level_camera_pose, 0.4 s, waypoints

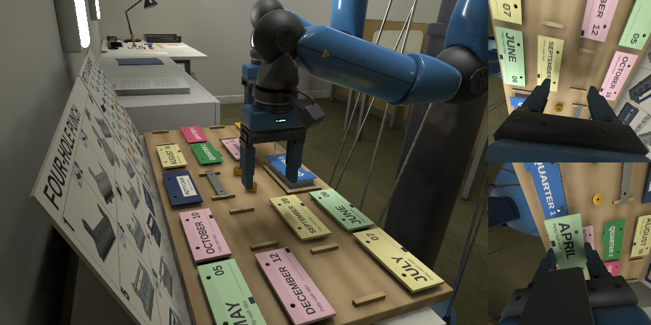R 51 241 815, 0 100 0, -94 0 -34, 55. L 52 263 528, 0 100 1, -94 0 -34, 71. Base. Camera 372, 1 41 91, 100 -3 0
R513560454500600500406500466055 L513566382500600501406500466071 B500500500

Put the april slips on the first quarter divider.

R527561430501600500406501466049 L502573348500600500406500466071
